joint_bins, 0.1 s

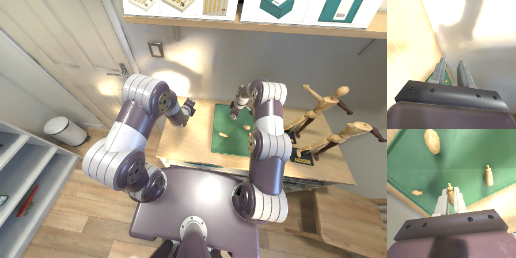R joints -1 59 2 76 0 42 -63, 569 -180 97, 2 0 -100, -91 42 -2, 15. L joints -14 2 55 105 10 -47 -116, 529 104 235, 90 -9 -43, 35 -43 83, 30. Torso joints 761. Base. Camera 11 10 802, 51 8 -86, 15 -99 0

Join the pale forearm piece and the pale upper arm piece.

131 124 129 131 131 125 127 0 128 129 125 128 126 138 129 82 128 128 128 128
